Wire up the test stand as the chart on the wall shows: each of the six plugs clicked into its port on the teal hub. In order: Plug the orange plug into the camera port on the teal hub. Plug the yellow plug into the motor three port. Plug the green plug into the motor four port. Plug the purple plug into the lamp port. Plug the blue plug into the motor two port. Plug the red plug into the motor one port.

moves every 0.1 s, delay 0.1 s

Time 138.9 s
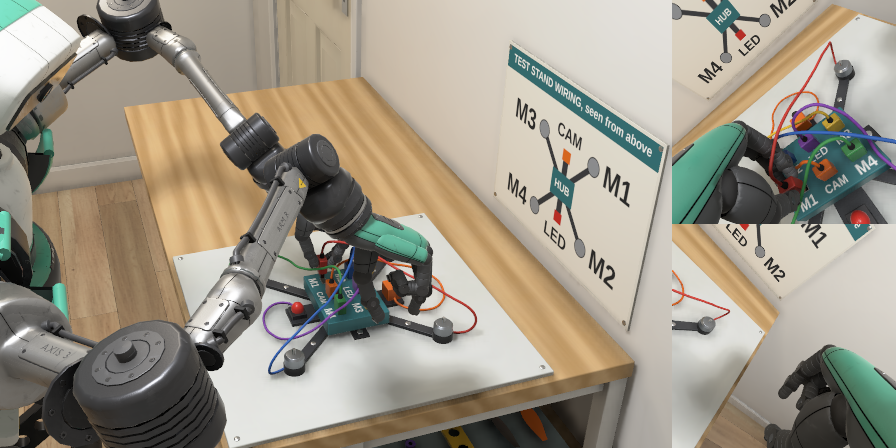C531 R517653455506599484595500530017t515525624i515570626m506543574r490540566l479539559e463615375 L494677518499600498405498470007t515464624i523442625m506442626r490458556l478458551e421606577

hold
hold
L500500500
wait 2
L500501501501500500500
L501502502502499500500
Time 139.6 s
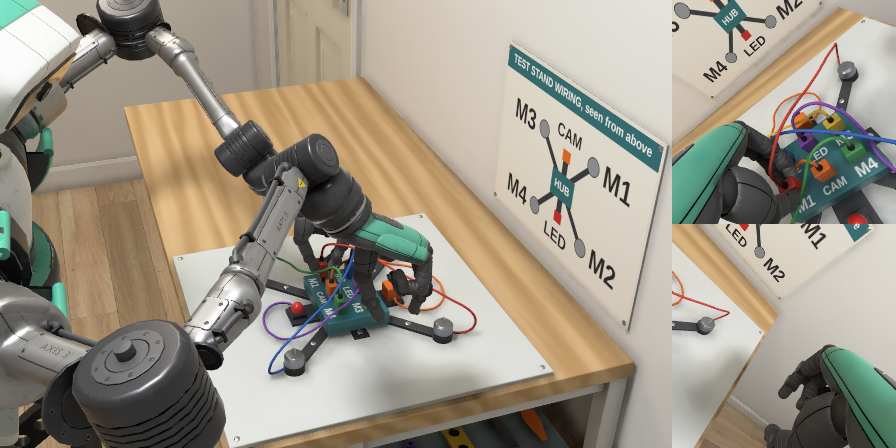C531 R517652455506599484595499530017t515525624i515570626m506543574r490540566l479539559e463615375 L494678518500600499405500469007t515464624i523442625m506442626r490458556l478458551e421605577

L502502502503499500500
L502502501
L500503500501500500500
L499504500
L500505500
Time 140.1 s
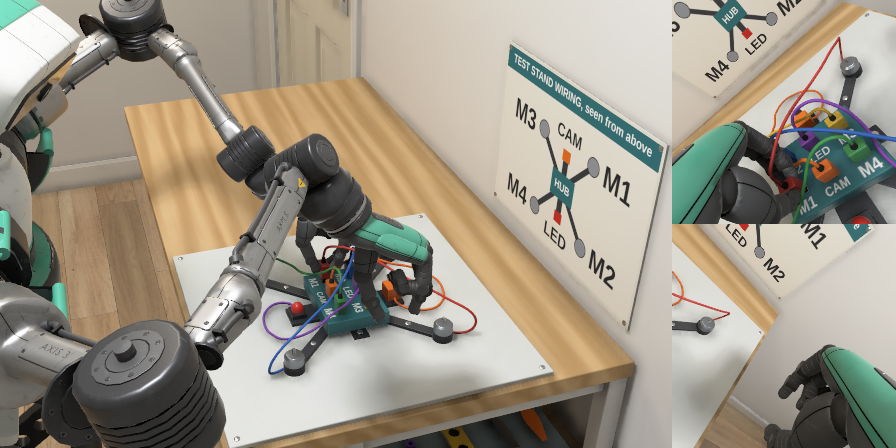C531 R517652455506599484595499530017t515525624i515570626m506543574r490540566l479539559e463615375 L495679519500600502405501468007t515464624i523442625m506442626r490458556l478458551e422606576

L500505500
L500505500
L500506501
hold
L499505501
